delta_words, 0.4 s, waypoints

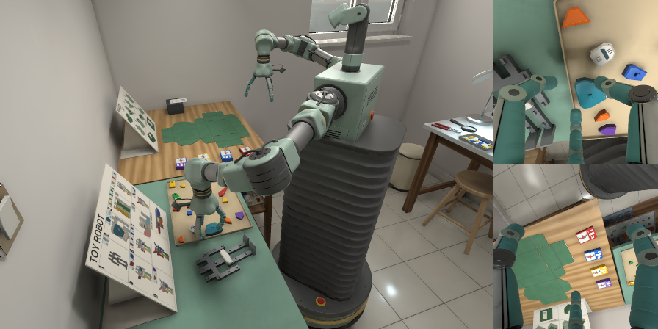R 73 438 1330, 0 100 0, -55 0 -83, 142, tips 0 -82 147, 71 41 147, -71 41 147. L -146 701 701, 1 100 0, -65 0 76, 58, tips 0 37 146, 32 -18 147, -32 -18 147. Base. Camera 748, -1 54 84, 100 1 0

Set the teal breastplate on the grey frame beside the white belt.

R right 1 tipaway 0 L right 2 down 8 near 1 cw 1 open 1t500500500i500499500m500500500 B500500500
